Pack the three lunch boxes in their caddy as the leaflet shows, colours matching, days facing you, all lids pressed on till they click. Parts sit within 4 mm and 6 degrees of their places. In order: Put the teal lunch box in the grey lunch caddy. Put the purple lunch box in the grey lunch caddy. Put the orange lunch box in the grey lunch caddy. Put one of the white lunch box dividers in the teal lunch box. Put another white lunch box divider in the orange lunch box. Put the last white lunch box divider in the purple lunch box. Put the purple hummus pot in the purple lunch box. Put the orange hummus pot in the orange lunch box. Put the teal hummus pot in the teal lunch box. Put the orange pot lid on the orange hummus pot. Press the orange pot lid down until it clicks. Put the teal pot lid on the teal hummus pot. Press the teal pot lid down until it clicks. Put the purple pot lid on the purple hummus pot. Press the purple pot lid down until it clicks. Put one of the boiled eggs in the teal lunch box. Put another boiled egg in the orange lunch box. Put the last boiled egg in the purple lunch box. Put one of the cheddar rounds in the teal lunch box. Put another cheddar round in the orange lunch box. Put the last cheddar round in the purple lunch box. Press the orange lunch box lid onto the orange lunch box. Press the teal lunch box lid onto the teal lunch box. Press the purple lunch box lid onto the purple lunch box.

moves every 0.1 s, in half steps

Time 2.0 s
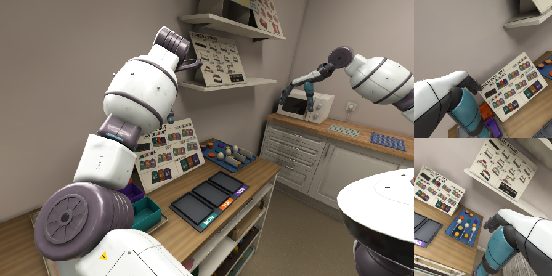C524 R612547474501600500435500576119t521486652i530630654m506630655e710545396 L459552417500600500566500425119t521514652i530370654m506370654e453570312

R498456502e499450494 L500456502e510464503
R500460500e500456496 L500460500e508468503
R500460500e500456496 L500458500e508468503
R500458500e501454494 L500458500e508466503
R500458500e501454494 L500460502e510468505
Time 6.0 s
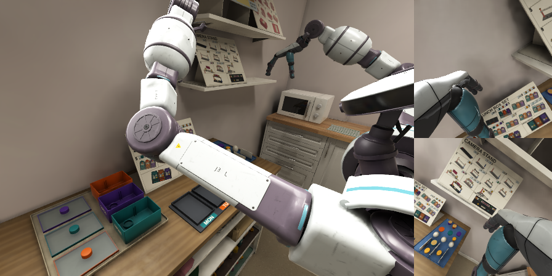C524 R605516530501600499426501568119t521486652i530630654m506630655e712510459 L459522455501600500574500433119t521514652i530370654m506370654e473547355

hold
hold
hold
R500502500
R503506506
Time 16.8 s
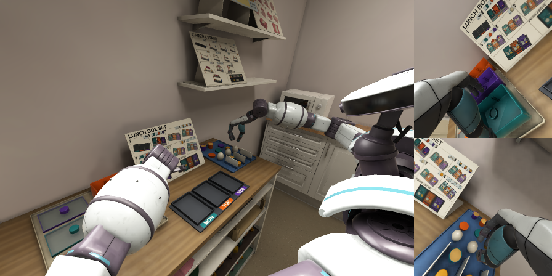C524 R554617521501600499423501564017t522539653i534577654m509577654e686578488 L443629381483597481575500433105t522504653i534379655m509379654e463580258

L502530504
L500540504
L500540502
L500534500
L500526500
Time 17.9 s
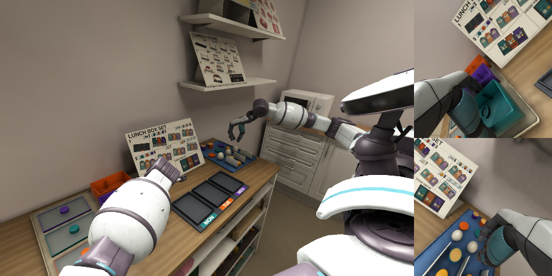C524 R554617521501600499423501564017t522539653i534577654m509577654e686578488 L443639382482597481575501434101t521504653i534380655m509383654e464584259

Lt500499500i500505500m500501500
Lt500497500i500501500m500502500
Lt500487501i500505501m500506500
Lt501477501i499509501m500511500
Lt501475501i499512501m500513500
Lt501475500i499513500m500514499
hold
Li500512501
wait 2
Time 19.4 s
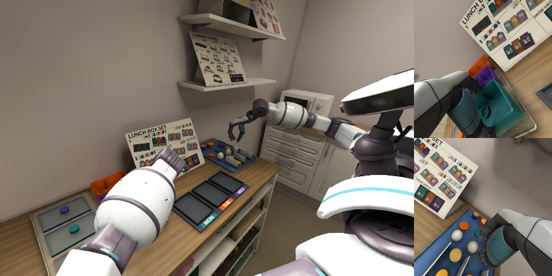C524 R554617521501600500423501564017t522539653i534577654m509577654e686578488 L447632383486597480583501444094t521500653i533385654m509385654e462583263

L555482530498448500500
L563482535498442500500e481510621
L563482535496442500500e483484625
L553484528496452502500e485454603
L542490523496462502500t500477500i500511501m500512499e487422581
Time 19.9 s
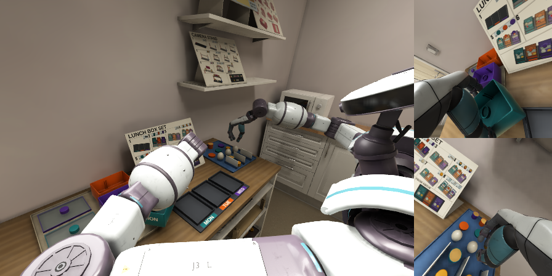C524 R554618522501600499423501564017t522539653i534577654m509577654e686578488 L462628391497597475599500489094t521500653i533385654m509385654e457582290

L536492518498466500500t500477501e493404570
L536492518498464500500t500478501i499510501m500511499e498396572
L548492523498456500500e507388587
L557494528496446500500t500477501e515398602
L563494533498442500500t500476501i499511501m500512500e525412607
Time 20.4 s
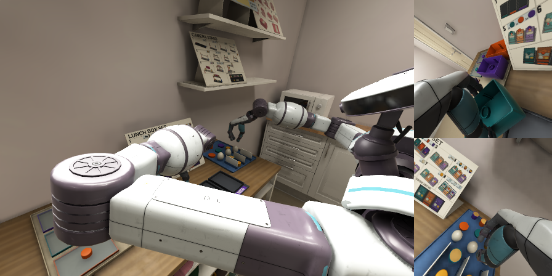C524 R554618521501600499423501564017t522539653i534577654m509577654e686578488 L475627397507596475596500530094t521500653i533385655m509385654e458555312

L565500531498440500500e526436597
Re500498500 L563500531498442500500t501474500i499512501m500513499e529450590
Re500504500 L560506526498446498500e530460578
L550500525498454498500e528458561
L540506518498464498500e525464549
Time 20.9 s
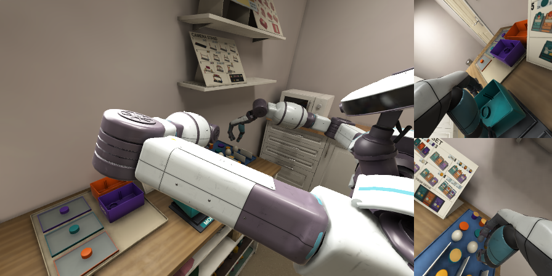C524 R554617521501600499423501564017t522539653i534577654m509577654e686578488 L489628404517596480573501568094t521500653i533385655m509385654e465542333

L527516511498476498500e520472536
L513522507500486500500e516474524
L506516503e509486513
Le504494504
hold
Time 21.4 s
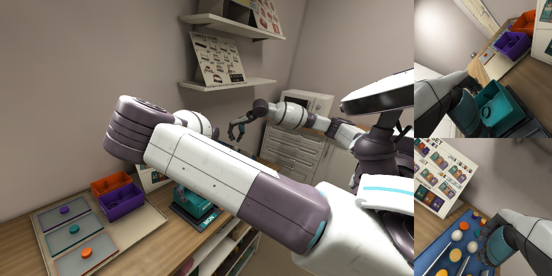C524 R554618521501600499423501564017t522539653i534577654m509577654e686578488 L493631406520596482564501577094t521500653i533385655m509385654e468537339

hold
L500500500
L500506500e502496502
L500510500e504492504
L500510500e505490507
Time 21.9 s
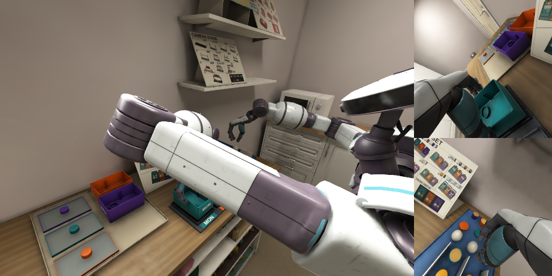C524 R554617521501600499423501564017t522539653i534577654m509577654e686578488 L493633406520596482564501577094t521500653i533385655m509385654e469536340

L500510500e505492507
L500510500e505492507
L500510500e505492507
L500510502e503498506
L500512500e502502504
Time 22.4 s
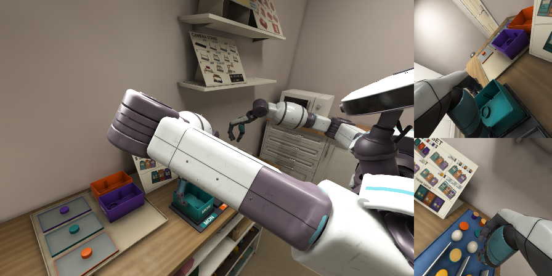C524 R554617521501600499423501564017t522539653i534577654m509577654e686578488 L493636406520596482564501577094t521500653i533385655m509385654e470534342

L500510500
L500508500
L500504500
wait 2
L500500500t500484501i500508501m500509500
Lt500496500i500502500m500502500
Lt500501500i500499500m500499500
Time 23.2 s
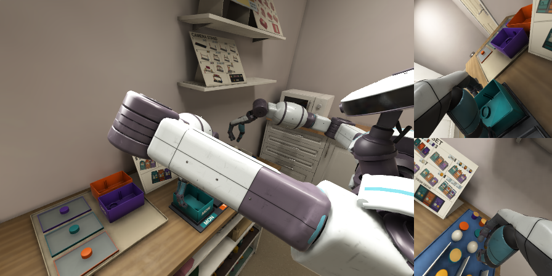C524 R554617521501600499423501564017t522539653i534577654m509577654e686579488 L493638406520596482564501576095t522500653i534385655m509385655e470535342

hold
Lt500500501i500499500m500499500
Lt500500501i500499500m500499500
Lt500503500i500496500m500496500
Lm500497500
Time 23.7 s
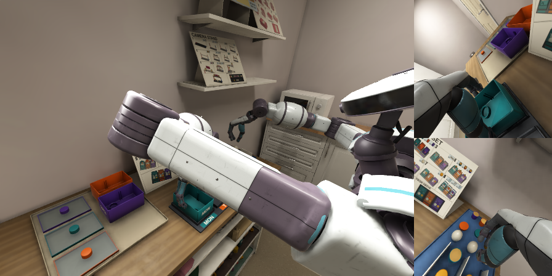C524 R554617521501600499423501564017t522539653i534577654m509577654e686579488 L493638406520596482564501577103t522504654i534380655m509381655e470535342

L500492500m500497500
L500470500e508468497
L498450500t500502500i500498500m500497500e520438498
L494446499500504500500t500506499i500496500m500494500e517442492
L484456500500510500500t500506499i500494500m500493500e507466487
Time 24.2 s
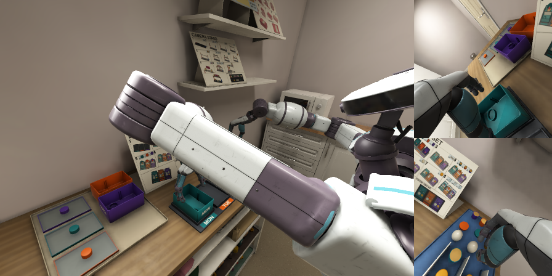C524 R554618521501600499423501564017t522539653i534577654m509577654e686578488 L493629406520596482565501576111t521508653i534377655m509376655e473526341

L462470502504522500500e499478476
L439482502506534501500i500498500
L417484501508546503500
L405482502510554505500
L399484501512558505500e484486426
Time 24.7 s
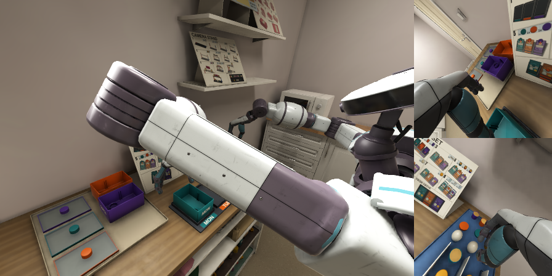C524 R554617521501600499423501564017t522539653i534577654m509577654e686578488 L472623407511598482589498545119t521512652i534373655m509372655e470522330

L395484501512560505500e477498411
L395488501512560503500e466530400
L393494501512558503500e463546392
L391500501514558501500e464564384
L391502501514558501500
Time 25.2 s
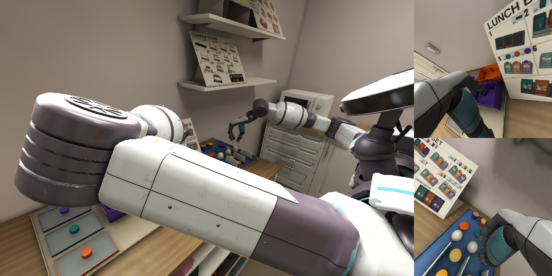C524 R554618521501600499423501564017t522539653i534577654m509577654e686578488 L444620407501599488600498492119t521512652i534373655m509372655e463529305

L392508499514558499500
L394510499514558497500
L396512499512556497500e494538427
L403514500512552497500e496534445
L419512502510544497500e496532463
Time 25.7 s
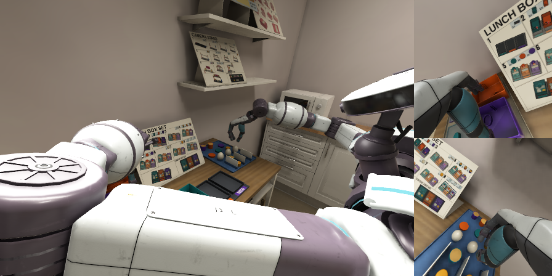C524 R554617521501600500423501564017t522539653i534577654m509577654e686578488 L417623407500600496583498444119t521512652i534373655m509372655e460540285

L440514500508532499500e497528476
L462524500508520499500e497520488
L480526500506510501500e497520494
L492518499e499512494
hold
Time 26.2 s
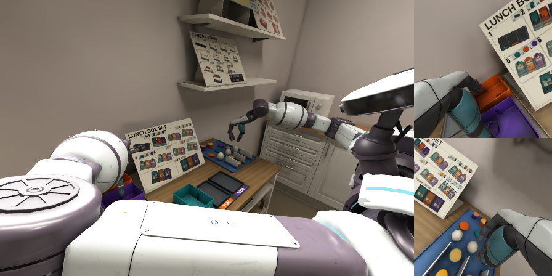C524 R554617521501600499423501564017t522539653i534577654m509577654e686578488 L410628407500600499575499433119t521512652i534373655m509372655e459545282

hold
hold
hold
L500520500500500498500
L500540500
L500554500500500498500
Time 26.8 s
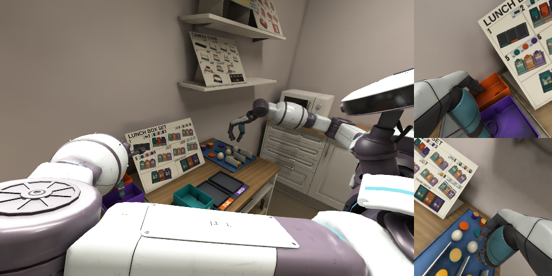C524 R554617521501600499423501564017t522539653i534577654m509577654e686578488 L410632407501600500575499434119t521512652i534373655m509372655e459547283

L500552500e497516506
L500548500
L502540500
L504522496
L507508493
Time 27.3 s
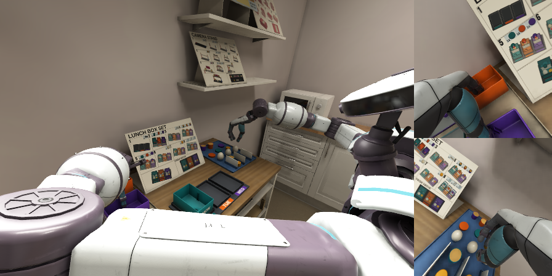C524 R554617521501600499423501564017t522539653i534577654m509577654e686579488 L411643407501600500575499434119t521512652i534373655m509372655e458551284

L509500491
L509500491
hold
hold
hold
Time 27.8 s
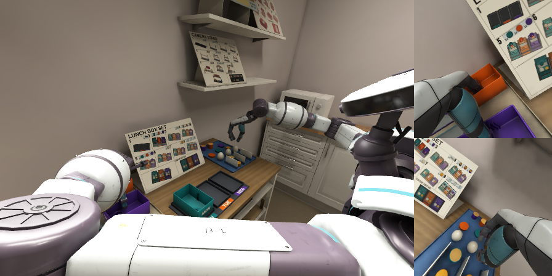C524 R554617521501600499423501564017t522539653i534577654m509577654e686579488 L412643405501600500575499434119t521512652i534373655m509372655e458551282

L500474500
L500448500e505474490
L502436498e505472490
L506442497t500495501i500501500m500501500e505476488
L514456485t500493501i500504500m500505500e506482477
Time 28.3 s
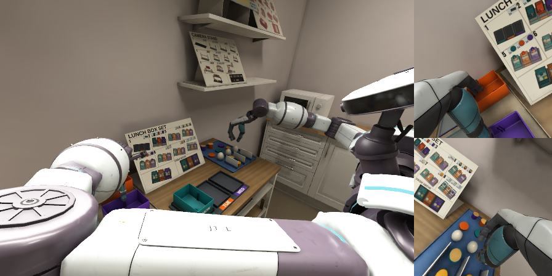C524 R554617521501600499423501564017t522539653i534577654m509577654e686578488 L413632405501600500575499434117t522511653i534374655m509372655e459546280

L525468474i500502500e508488465
L543480458i500499499m500505500e509496451
L556488448i500496498m500503500e513500437
L554496449500502500500i500495498e512506443
L545508456t500499500i501491497e511508453
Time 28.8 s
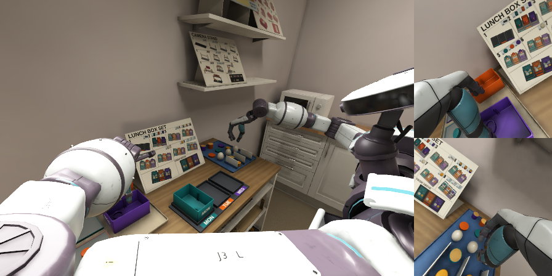C524 R554617521501600499423501564017t522539653i534577654m509577654e686578488 L424627394500600500575500433104t522505653i533382657m509378655e462546266

L529518473t500494501i501493498m500502500
L516528486t499500500i501492498m500501500
L506518497t500502500i500497498
hold
Li500501499
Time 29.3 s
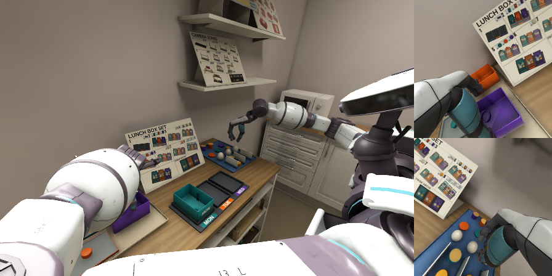C524 R554617521501600499423501564017t522539653i534577654m509577654e686579488 L428631391501600500574499433106t521505653i534377655m509380655e463547262

Lt500497500i500499500m500501500
L500504500t500499500i500501500m500499500
L500520500t500499500i500502500m500501500
L500538500t500502500i500502500m500499500
L500544500
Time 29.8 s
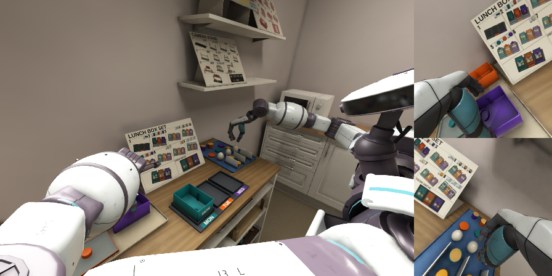C524 R554617521501600499423501564017t522539653i534577654m509577654e686579488 L429633391501600500574499433104t521504654i533379655m509380655e463549263

L500536500e497506508
L500520498
hold
hold
Li500501500m500502500
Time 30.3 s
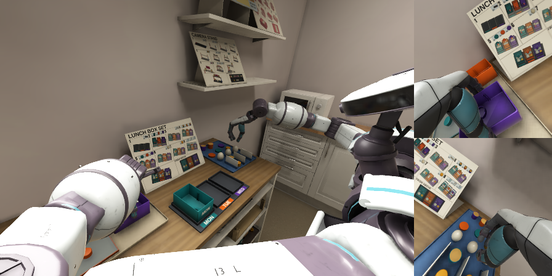C524 R554617521501600499423501564017t522539653i534577654m509577654e686579488 L429639390501600500574499433106t521505654i533379655m509379655e462550263

Lt500496500i500504500m500505500
Lt500492500
Lt500497500i500504500m500505500
Lt500501500i500499500m500501500
Lt500493501i500503501m500504500
Lt501481502i500508501m500508500
Lt501475501i500512501m500512500
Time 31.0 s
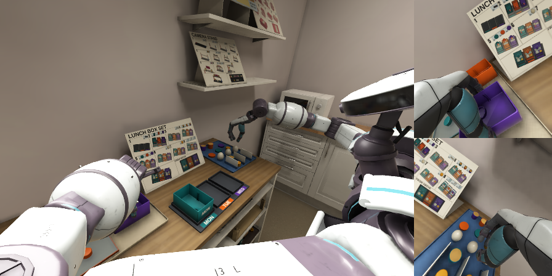C524 R554617521501600499423501564017t522539653i534577654m509577654e686579488 L429639390501600500574499433095t522500654i534384655m509384655e462550263

hold
Lm500512499
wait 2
L500474502
L502448502500498500500
L508430505500496502500
L515430506500494502500e506470499
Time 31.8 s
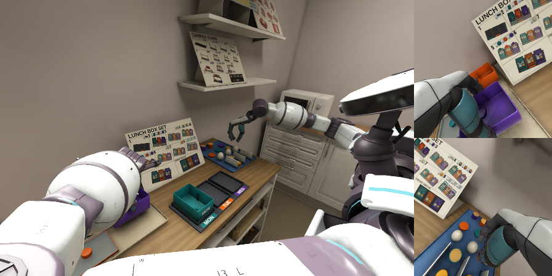C524 R554617521501600499423501564017t522539653i534577654m509577654e686579488 L429631391501600500575500434094t522499654i534384655m509385655e463548262

L530444517500488500500
L549460529500480500500
L572474544498470500500
L591482554498462500500e488462591
L602486561498456500500e490454614
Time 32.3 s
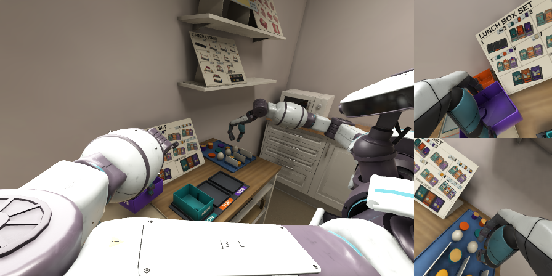C524 R554617521501600500423501564017t522539653i534577654m509577654e686579488 L441621398501600500586500449094t522499654i534384655m509385655e462540274

L608482566498454500500e494458630
L610486564498454500500e501462639
L608488564498456500500e511462644
L608492564498456500500e520472653
L608496564498454500500e528480654
